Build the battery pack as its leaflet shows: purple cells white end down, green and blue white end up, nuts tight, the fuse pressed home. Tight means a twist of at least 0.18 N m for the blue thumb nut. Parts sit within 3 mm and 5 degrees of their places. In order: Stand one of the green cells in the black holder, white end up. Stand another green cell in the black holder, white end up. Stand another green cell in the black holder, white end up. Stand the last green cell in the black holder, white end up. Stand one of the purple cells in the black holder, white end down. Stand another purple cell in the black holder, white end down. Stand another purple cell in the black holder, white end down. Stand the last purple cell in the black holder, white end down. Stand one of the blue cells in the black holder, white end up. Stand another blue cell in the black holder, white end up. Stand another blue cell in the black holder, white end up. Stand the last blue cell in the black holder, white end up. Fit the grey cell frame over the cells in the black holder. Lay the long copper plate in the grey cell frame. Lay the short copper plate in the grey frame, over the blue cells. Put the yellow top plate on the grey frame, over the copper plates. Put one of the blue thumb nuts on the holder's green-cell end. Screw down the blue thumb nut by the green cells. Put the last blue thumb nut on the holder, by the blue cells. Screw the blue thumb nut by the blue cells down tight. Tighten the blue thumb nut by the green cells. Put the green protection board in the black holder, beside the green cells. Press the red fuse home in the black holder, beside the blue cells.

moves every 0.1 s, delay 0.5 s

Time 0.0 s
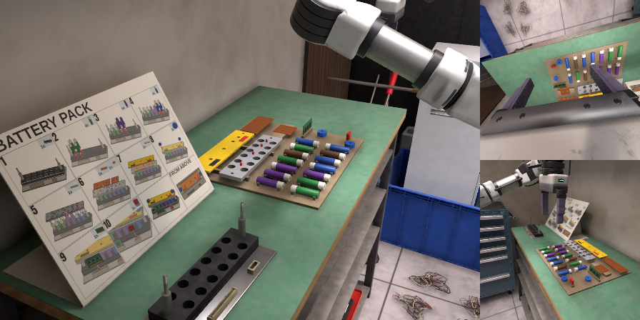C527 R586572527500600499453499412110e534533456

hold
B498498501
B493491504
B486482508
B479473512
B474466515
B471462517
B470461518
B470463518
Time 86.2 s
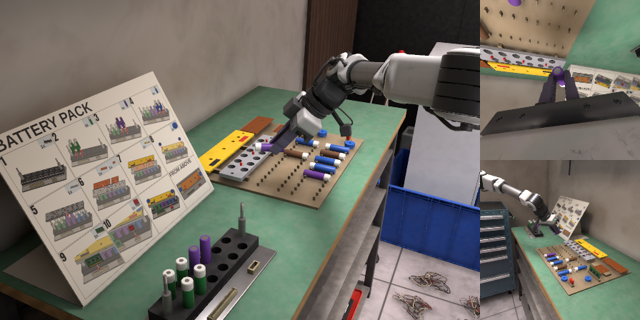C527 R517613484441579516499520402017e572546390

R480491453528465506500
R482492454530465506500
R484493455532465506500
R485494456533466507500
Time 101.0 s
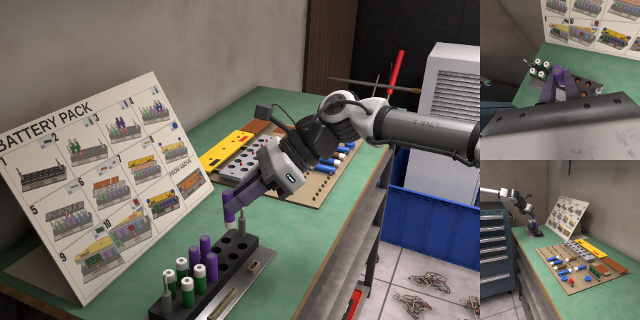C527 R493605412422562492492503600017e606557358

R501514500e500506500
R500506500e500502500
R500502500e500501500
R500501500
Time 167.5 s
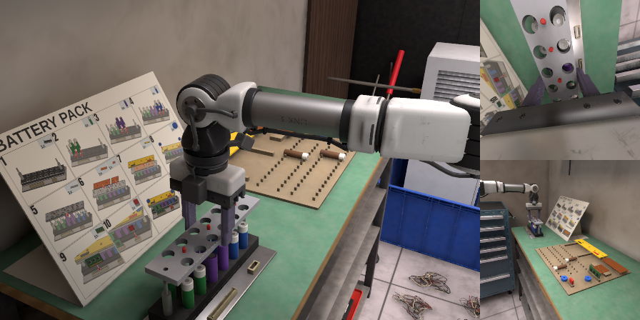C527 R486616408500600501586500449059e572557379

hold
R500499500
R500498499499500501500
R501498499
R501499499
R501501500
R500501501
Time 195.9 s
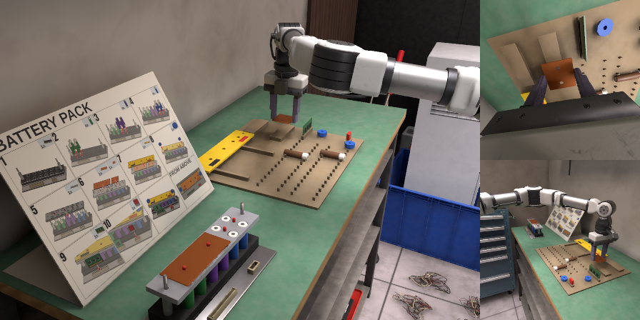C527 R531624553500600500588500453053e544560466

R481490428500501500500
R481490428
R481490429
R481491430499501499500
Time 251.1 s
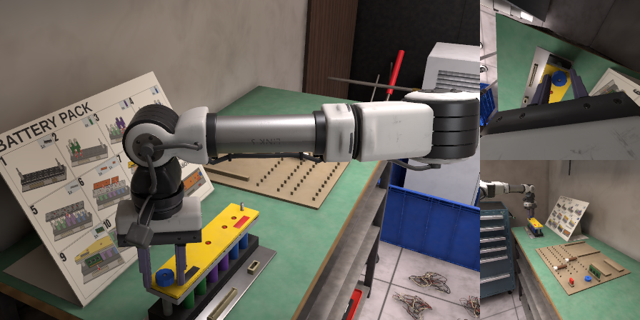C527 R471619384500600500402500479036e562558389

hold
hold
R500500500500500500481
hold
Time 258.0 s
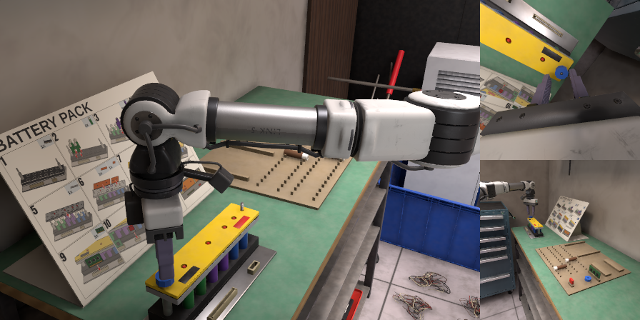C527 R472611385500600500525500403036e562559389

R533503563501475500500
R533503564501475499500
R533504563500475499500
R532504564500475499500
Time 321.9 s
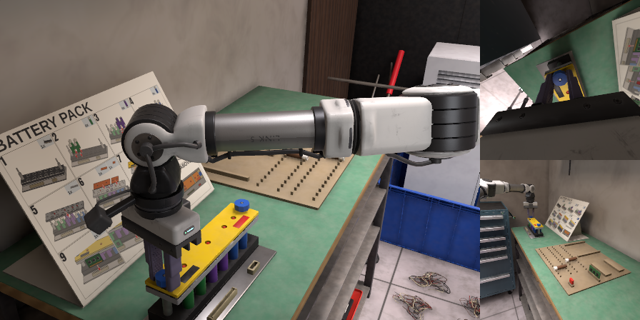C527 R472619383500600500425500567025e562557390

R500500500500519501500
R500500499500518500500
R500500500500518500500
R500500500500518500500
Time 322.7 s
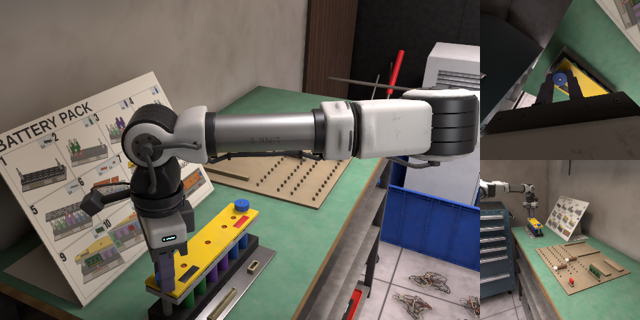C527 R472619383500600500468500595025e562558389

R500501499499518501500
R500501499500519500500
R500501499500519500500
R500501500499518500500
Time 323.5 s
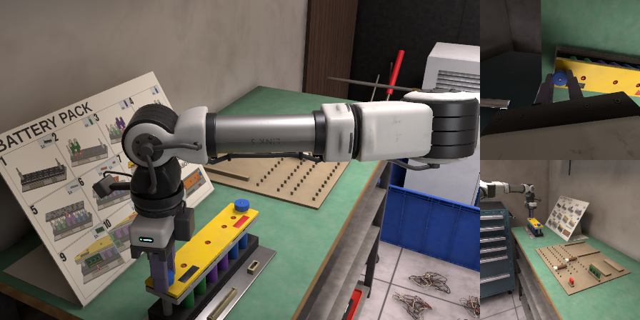C527 R472619384500600500519500598025e562558389

R500501499499518500500
R500501499499519500500
R500501499499519500500
R500501499499518501500
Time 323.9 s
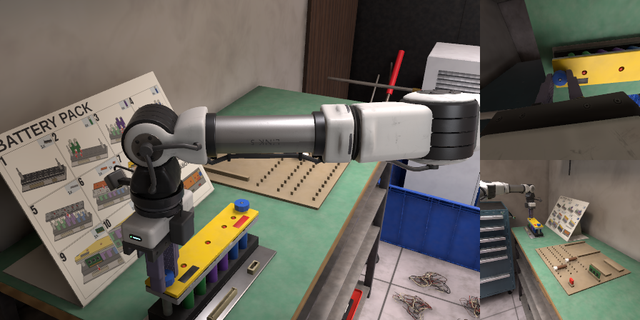C527 R472619384500600500543500590025e562559389

R500501499499518501500
R500501499499519500500
R500501499500519500500
R500500500500494500500
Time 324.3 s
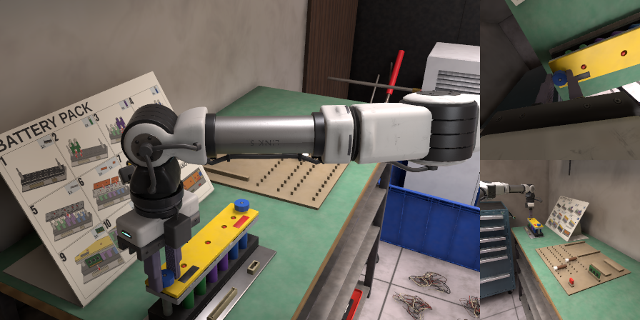C527 R472619384500600500565499576025e562559389

hold
hold
hold
hold
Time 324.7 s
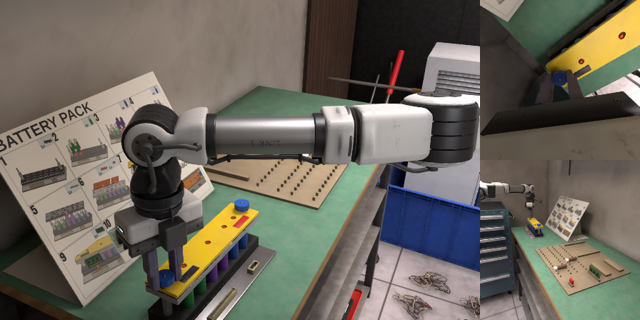C527 R472619384500600500582500557025e562559389

R500500500500501500500
R500500500500503500500
R500500500500506500500
R500500500500508500500
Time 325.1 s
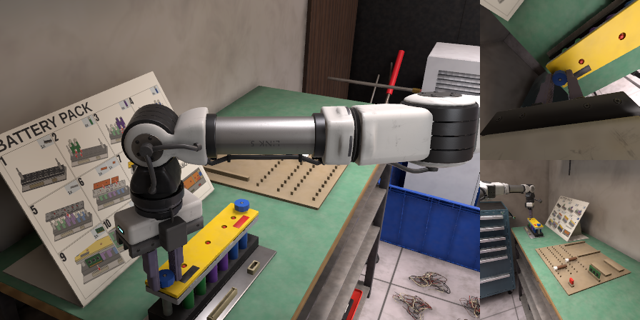C527 R472619384500600500579500561025e562559389

R500500500500507500500
R500500500500506500500
hold
hold
R500500500500502500511
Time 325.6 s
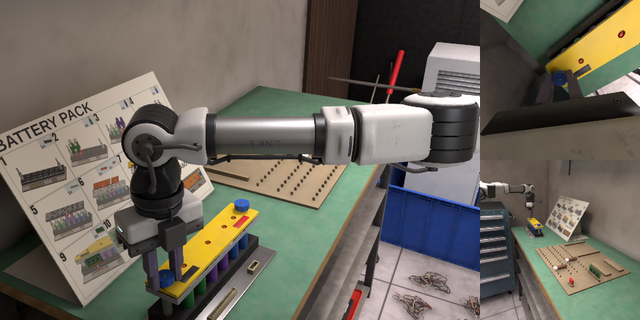C527 R472619384500600500582500557025e562559389

hold
hold
R500500500500501500500
hold
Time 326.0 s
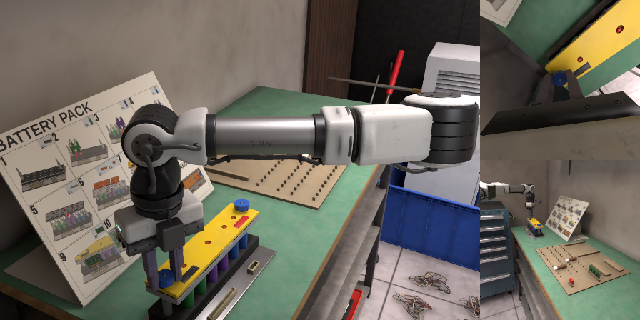C527 R472619384500600500585500553025e562559389

hold
R500499500
R500497500
R500492500
R500487501
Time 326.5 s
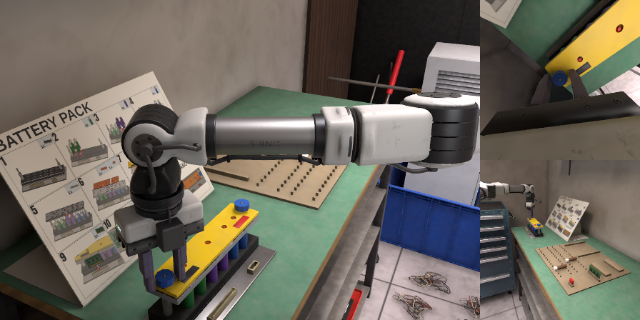C527 R472619384500600500585500552036e562559389

R501483503500499500500
R503482506500498500500
R507484515500495500500
R511489527500491500500
R517495542499486500500
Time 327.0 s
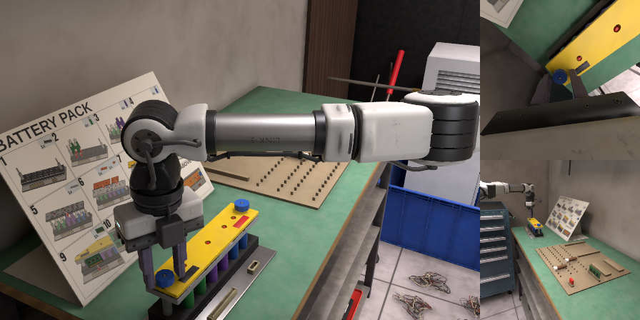C527 R472616384500600500586500552036e562559389

R522498552499482500482
R525500560500480500500
R526501564500478500500
R527502566501478500500
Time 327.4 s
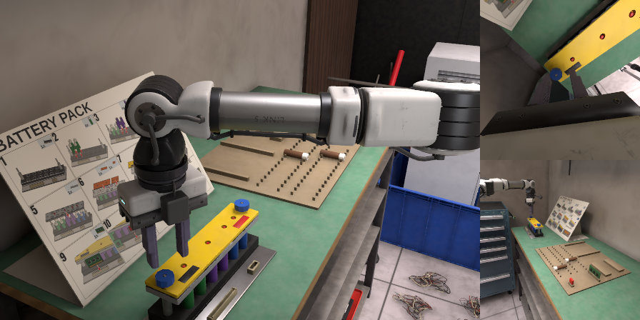C527 R474610388500600500583500556036e563555388

R528502566501478500500
R528502565501478500500
R527502566500478500500
R528502566501478500500e488497514
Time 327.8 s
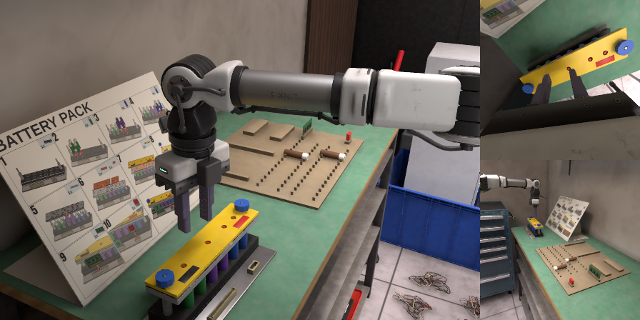C527 R483609409499600499566501575036e569549384

R528502565501477500500e485502516
R528502564501477500500
R527502566501478500500e481495527
R528502565501478500500e478505527
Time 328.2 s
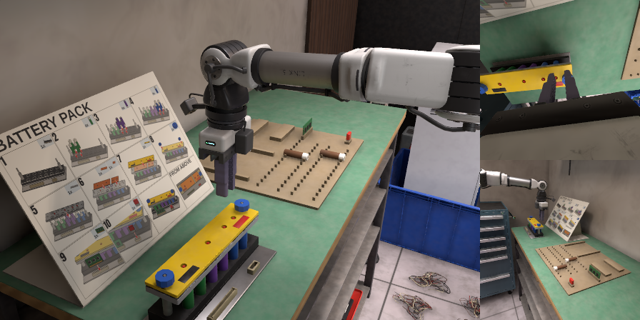C527 R495610436499600498539502592018e570544385

R528503565501478500500e477507531
R528503565501478500500e478501537
R528502565501478500500
R528502565501477500500
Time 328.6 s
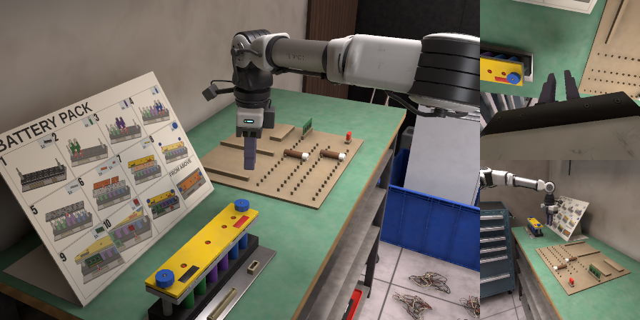C527 R506611463499600498508502600018e564542392

R528503565501477500500e480507547
R528503565501478499500e481512549
R528503565501478499500e485508553
R528502564501478500500
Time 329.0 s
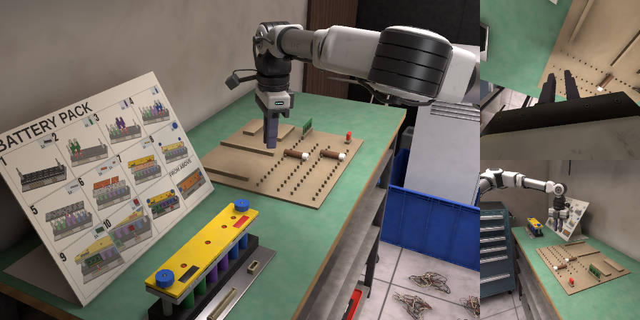C527 R518612489499600498477501597018e555542406

R529503564501478500500
R528503563501478500500
R527504562501478500500
R524505554501481500500
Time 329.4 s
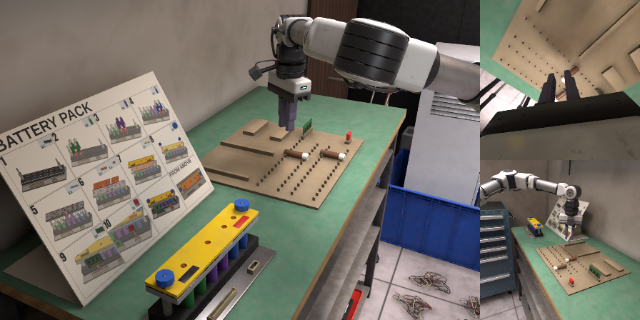C527 R530613516500600499448501585018e548544425

R519507544501485500500
R512512530501490500500
R507516518501494500500
R503517508
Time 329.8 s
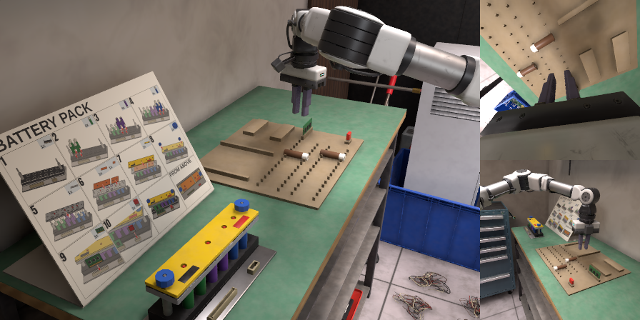C527 R542614542500600499424501565018e545543450

R501515503
R501510500500500500500
R500505499
hold
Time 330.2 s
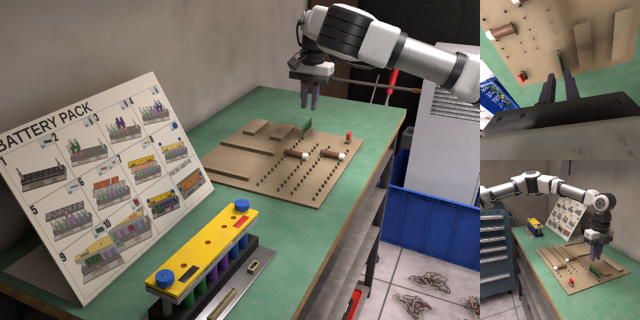C527 R549618558500600499413500549018e548545468

R500501500
hold
hold
hold
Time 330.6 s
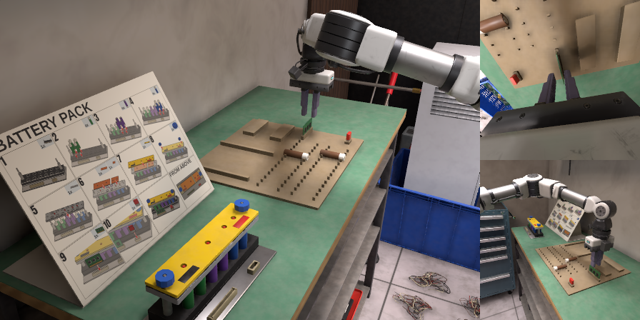C527 R550623559500600500412500548018e548548470

R499501500
R499503500
R500508500
R501513501
R500516501
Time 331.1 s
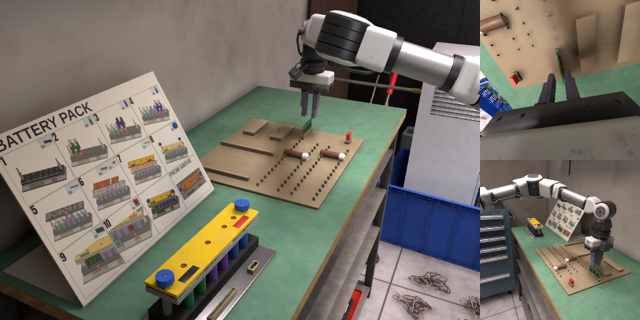C527 R550624559500600500412500548018e548548470

R500515501500499500500
R500511500
R500506500
hold
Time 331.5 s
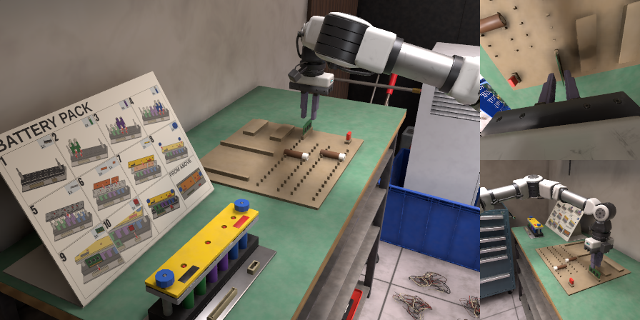C527 R550626559500600500412500548018e547549470

hold
R500500500500500500482
hold
hold
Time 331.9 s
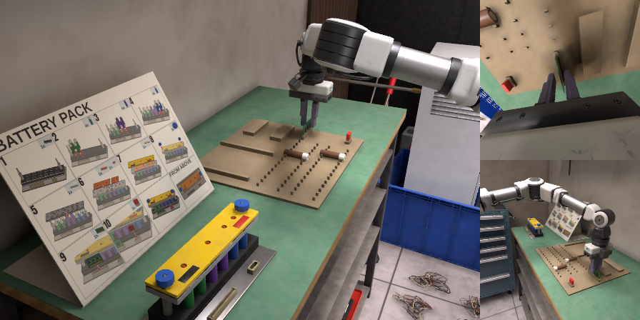C527 R550631560500600500412500547018e547552471

hold
hold
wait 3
R500499500
R500497500
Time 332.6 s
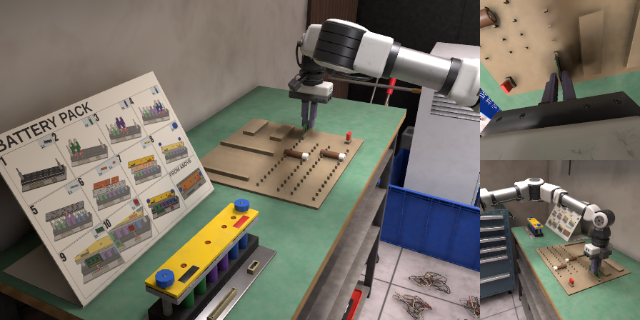C527 R550632560500600500412500547003e547552471

R500492500
R500487500
R500482498
R499480495
R494482487
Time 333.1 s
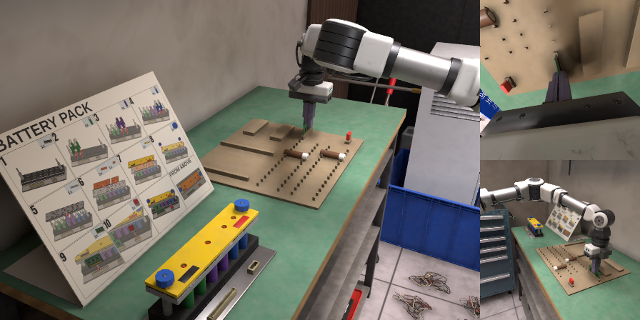C527 R550632560500600500412500547001e547552471

R490487478500501500500
R485493463e494495464
R482496451e494495452
R480498440499501499500e496495443
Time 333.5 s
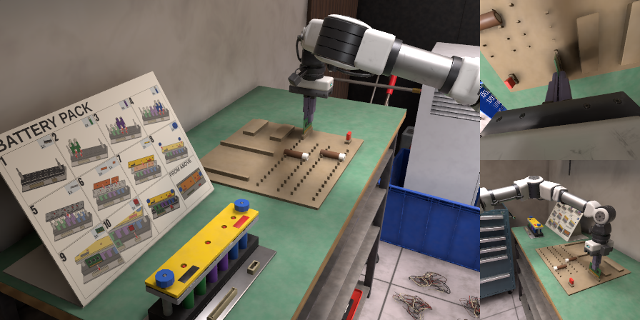C527 R550627560500600500412500547001e547550471

R481498435
R482499431499501499500
R484499429499501499500
R485499428
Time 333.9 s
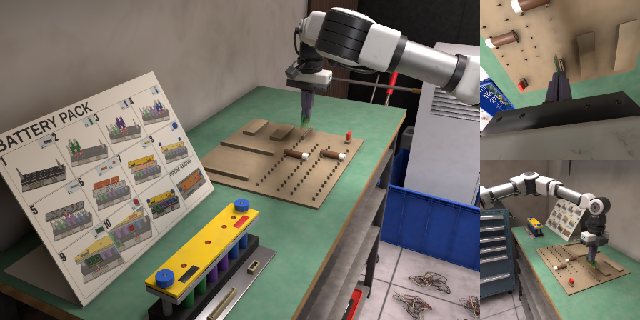C527 R546621551500600500412500548001e546546461

R487499428499501499500
R488499428
R488498427499501499500e528500442
R488498427498501499500e531501446
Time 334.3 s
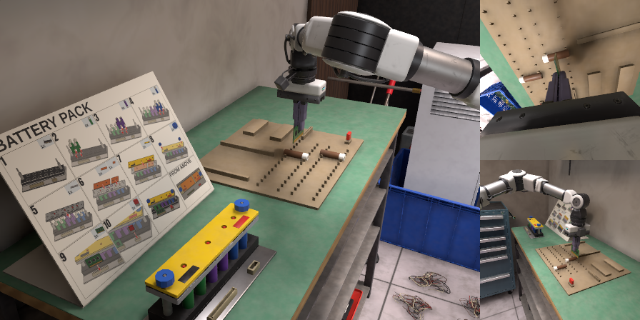C527 R538620525501600500413501549001e546543436

R487499427
R487499428499501499500
R486499428
R485499429499501500500
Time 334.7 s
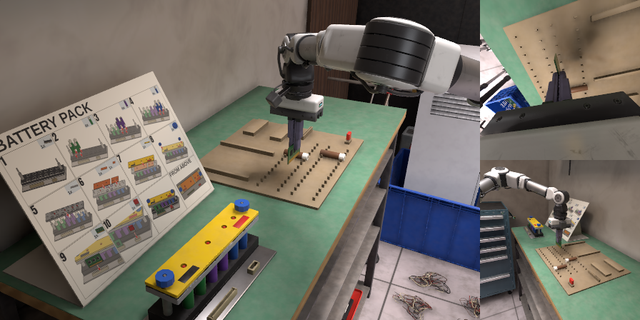C527 R532620495502600499413502550001e554541410

R483499430
R481500432
R478500434
R475501436e517510485
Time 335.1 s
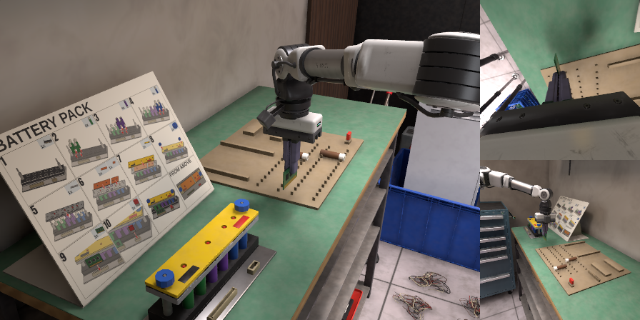C527 R527619465503600498414504551001e568541389

R473501437500500501500e510513489
R470502440
R467502444500499502500
R466504451
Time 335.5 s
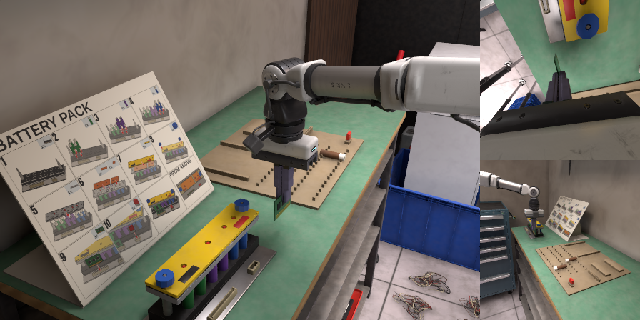C527 R520619437503600498415504552001e581543376

R467506459500500502500
R473510471501500502500
R481513481
R489515491
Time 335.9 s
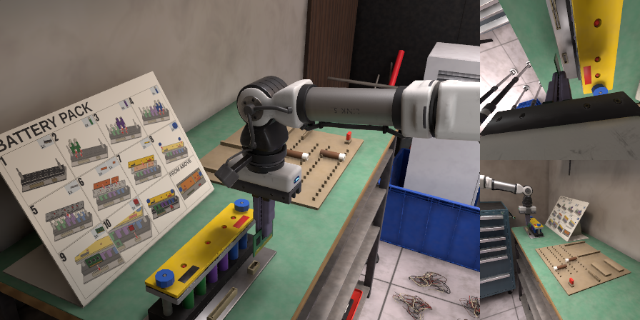C527 R508619411503600499415503552001e586547371

R495515497
R499511500
hold
R500501501
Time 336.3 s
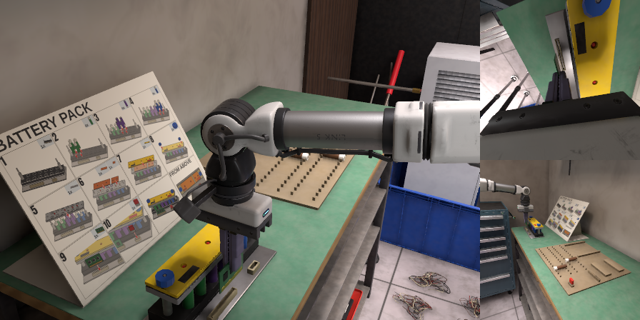C527 R495622394501600500414501551001e582553372

R500501500
hold
hold
hold
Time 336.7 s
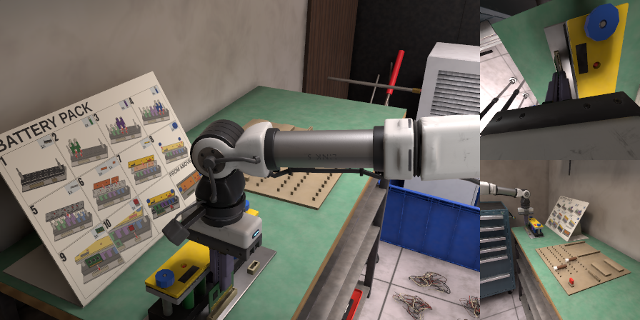C527 R492627391500600500414500551001e580556372

hold
hold
R500500501
R500501502
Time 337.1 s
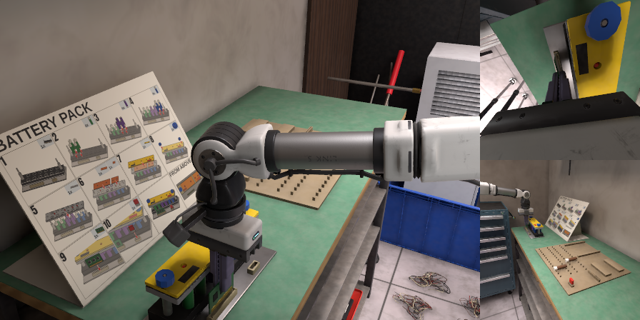C527 R492628391500600500414500551001e580557372

R500502502499499499500
R501503501
R501503501500500499500
R501505501
R500505500
R499506500
R500505500
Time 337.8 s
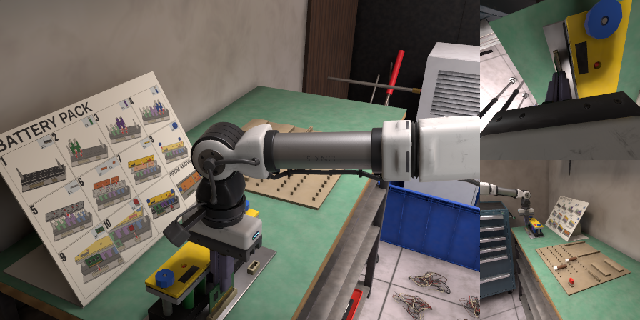C527 R492628392501600499414501551001e580557373

R500505500
R500504500
R500503500
R500502500
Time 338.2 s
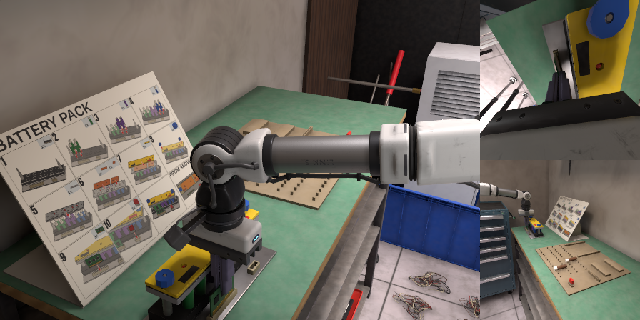C527 R493630392501600500414501551001e579557373

hold
hold
R500501500500500500512
hold
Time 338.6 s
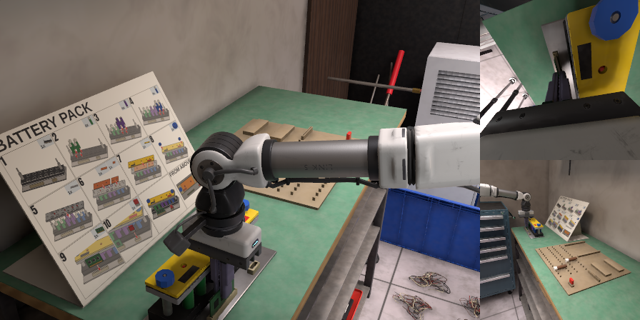C527 R493632392501600500414501551001e579558373

hold
hold
hold
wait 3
R500498500
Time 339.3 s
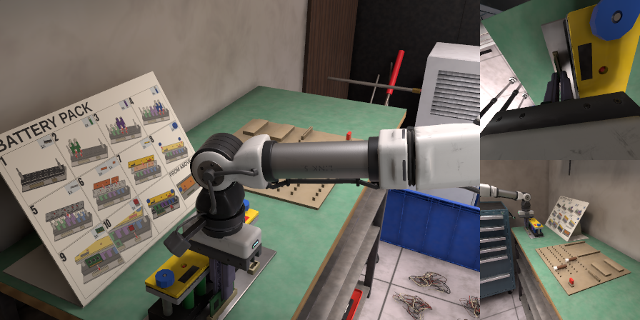C527 R493632392501600500414501551012e579559373

R500496500
R500489500
R500483500
R500474500
R501469501
R505470504500503500500
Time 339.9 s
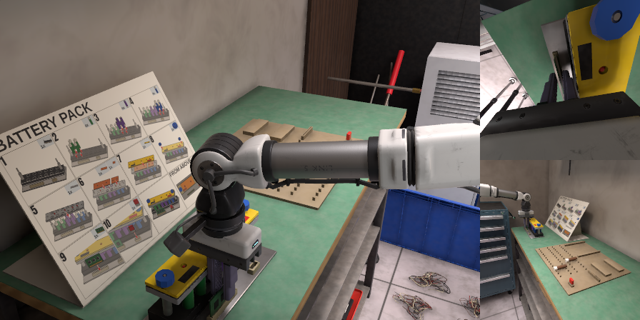C527 R493632392501600500414501551013e579559373

R511475509500507500500
R521483519500513499500
R530489529500520499500
R539495540500527499500
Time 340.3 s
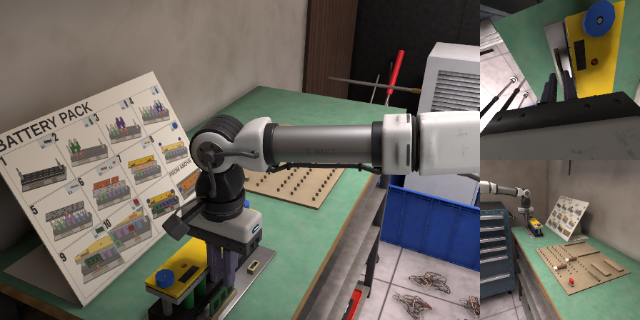C527 R493624392501600500414501551013e580555373

R544498547500531499511
R545499554500534499500e514498493
R543500557501536499500
R540500559501536499500
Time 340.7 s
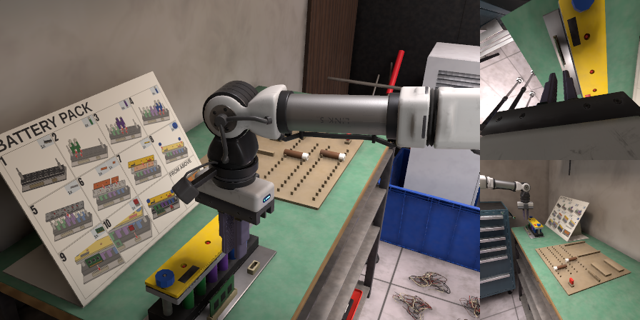C527 R499615398502600499421502562013e583549372

R537501561501536499500
R535501563501536499500
R533501565501536499500
R531501565501536500500
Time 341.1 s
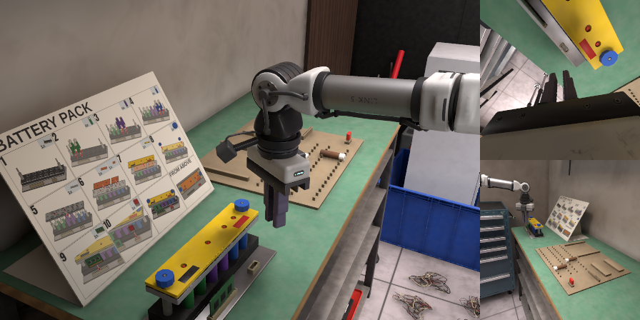C527 R517613417501600498456502590018e591546369

R529501566501537500500
R528501567501537499500
R527501568501536499500
R526501569501536500500e454507547
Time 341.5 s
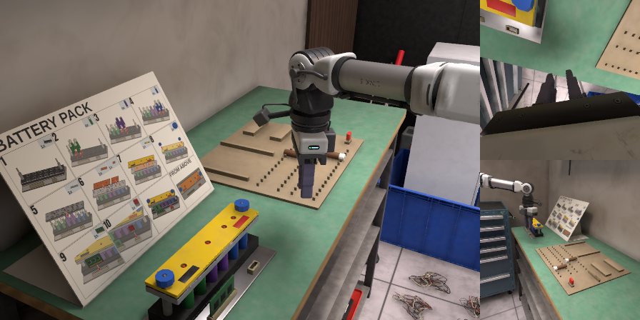C527 R532614442501600498506502600024e588545371

R525501568501536500500
R525501568501536500500
R525501568501536500500
R525501568501536500500
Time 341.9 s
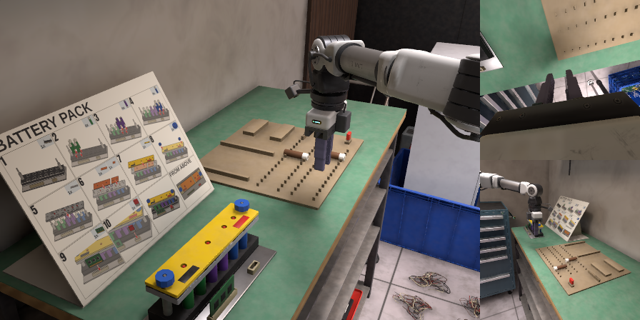C527 R544614468501600498555501583024e573546381

R526501568501536500500
R526501567501536500500
R526501565501535500500
R525502560501533500500
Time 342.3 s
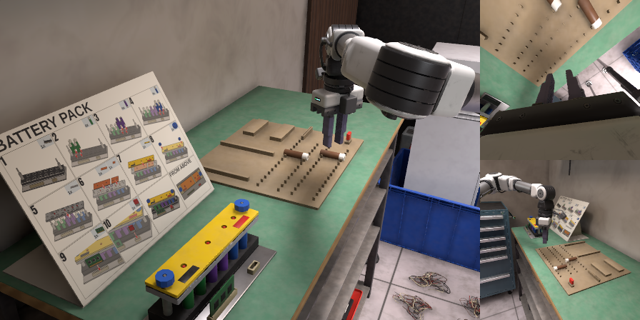C527 R555614496500600499589500545024e555548403

R523502553501529500500
R518506540501522500500
R512511527501515500500
R506517515501509501500
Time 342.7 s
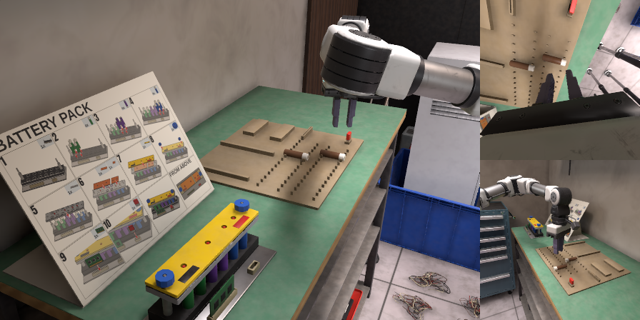C527 R566615524500600499600500494024e545549433

R502520507
R501520501
R500517500
R500510500
